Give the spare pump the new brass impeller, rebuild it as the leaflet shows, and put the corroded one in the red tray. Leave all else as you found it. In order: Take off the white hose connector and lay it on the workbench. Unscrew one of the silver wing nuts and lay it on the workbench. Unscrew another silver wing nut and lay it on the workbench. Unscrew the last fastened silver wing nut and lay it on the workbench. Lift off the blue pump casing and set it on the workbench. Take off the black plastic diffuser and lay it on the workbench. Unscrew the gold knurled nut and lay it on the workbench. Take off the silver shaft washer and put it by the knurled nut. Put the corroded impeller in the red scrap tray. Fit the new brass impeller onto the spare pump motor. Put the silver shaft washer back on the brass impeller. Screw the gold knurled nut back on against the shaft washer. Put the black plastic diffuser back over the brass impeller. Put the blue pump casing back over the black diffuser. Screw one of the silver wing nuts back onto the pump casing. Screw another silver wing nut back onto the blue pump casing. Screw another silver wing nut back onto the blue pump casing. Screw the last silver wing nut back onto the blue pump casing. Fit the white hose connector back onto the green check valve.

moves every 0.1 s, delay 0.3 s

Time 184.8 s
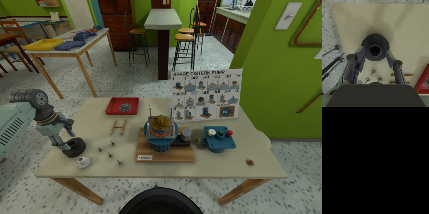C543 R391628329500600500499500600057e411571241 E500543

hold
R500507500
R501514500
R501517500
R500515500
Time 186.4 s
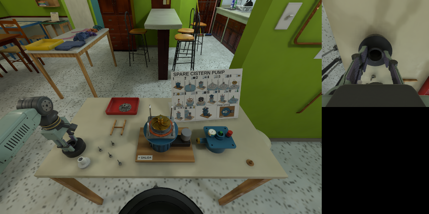C543 R392635329500600500499500600040e411574241 E500543

hold
hold
R500489500
R501476501
R504459501
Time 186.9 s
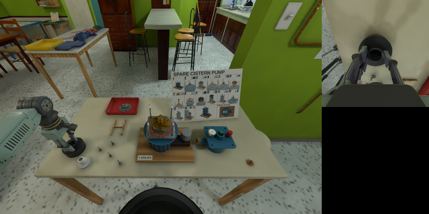C543 R392635329500600500499500600040e411574241 E500543

R508446501
R516440501
R524442502
R533445502
R540449503
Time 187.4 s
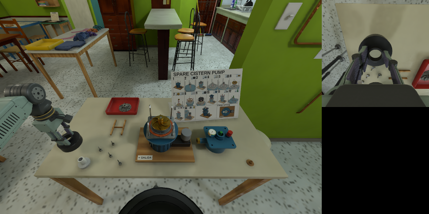C543 R394616330500600500499499600040e413563241 E500543

R546455503
R551462504
R555469504
R559473505
R561477505e505488518
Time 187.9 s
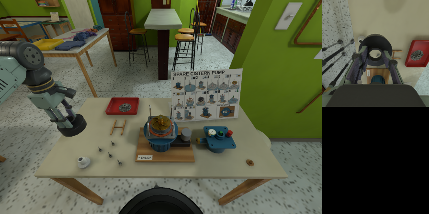C543 R415588331499600500499500600040e417548244 E500543

R561482505e503495524
R562486504e502500529
R564489505e504500534
R565491505e507497537
R565493505e512491537
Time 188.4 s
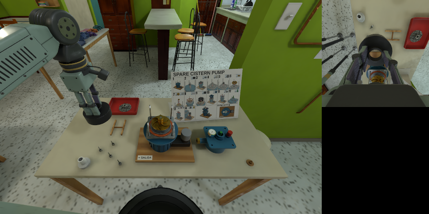C543 R447575334499600500499500600040e419542254 E500543

R566495505e515491540
R565497505e518490540
R559502505e520488535
R552509504e517497535
R533525502e506516530
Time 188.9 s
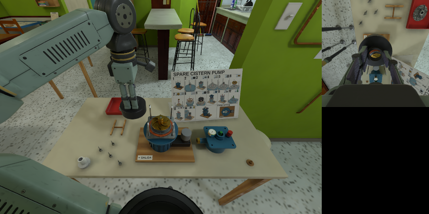C543 R482571337499600500499500600040e426537274 E500543

R514539502
R503539501
R501528500
R501514500
hold
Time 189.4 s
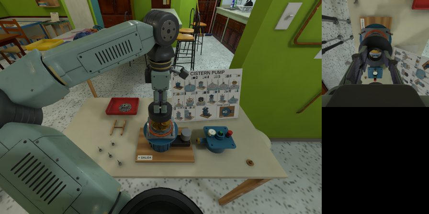C543 R500583338500600500499500600040e429543286 E500543

R499500500
hold
hold
hold
R501501500
